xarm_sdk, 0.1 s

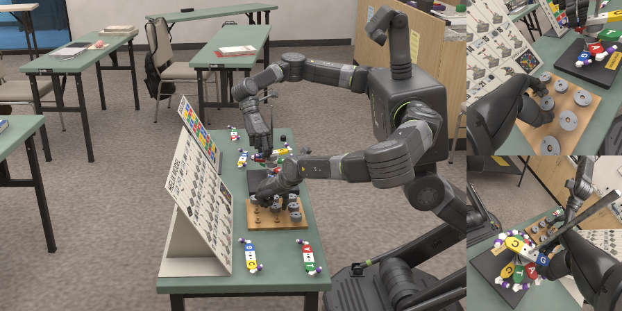R 490 -16 134, -3 0 -100, -36 93 1, 26, tips 14 25 125, 24 66 125, 6 66 126, -10 43 56, -22 42 51. L 463 174 39, -14 -27 -95, -88 47 0, 42, tips 15 -18 124, 24 -75 126, 7 -75 126, -10 -41 66, -22 -39 60. Base. Camera 553 1537 821, 2 -91 -41, -100 -1 -3
right.set_servo_cartesian([490.4, -16.3, 133.6, 179.5, -1.9, -159.0])
right.set_gripper_position(233)
right.move_thumb(14.2, 24.5, 124.6)
right.move_index(23.6, 65.8, 125.4)
right.move_middle(6.4, 65.9, 126.0)
right.move_ring(-10.0, 42.7, 56.0)
right.move_little(-21.7, 41.6, 50.6)
left.set_servo_cartesian([462.5, 174.1, 39.2, 179.8, -17.7, -117.9])
left.set_gripper_position(368)
left.move_thumb(14.9, -18.3, 124.5)
left.move_index(23.6, -74.7, 125.5)
left.move_middle(6.6, -75.2, 125.5)
left.move_ring(-10.2, -40.6, 66.0)
left.move_little(-21.8, -38.7, 59.6)
base.move(0.0, 0.0, 0.0)

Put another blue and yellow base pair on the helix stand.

right.set_servo_cartesian([492.2, -18.8, 160.7, 180.1, -2.1, -159.0])
right.set_gripper_position(349)
right.move_thumb(14.2, 19.5, 124.7)
right.move_index(23.6, 73.4, 125.4)
right.move_middle(6.4, 73.5, 126.0)
right.move_ring(-10.0, 40.7, 61.0)
right.move_little(-21.7, 40.0, 53.6)
left.set_servo_cartesian([463.1, 173.9, 36.3, 179.9, -17.7, -117.9])
left.set_gripper_position(290)
left.move_thumb(14.8, -23.4, 124.4)
left.move_index(23.6, -69.1, 125.5)
left.move_middle(6.6, -69.6, 125.5)
left.move_ring(-10.3, -40.4, 65.6)
left.move_little(-21.5, -38.7, 59.7)
base.move(0.2, -0.1, 0.0)
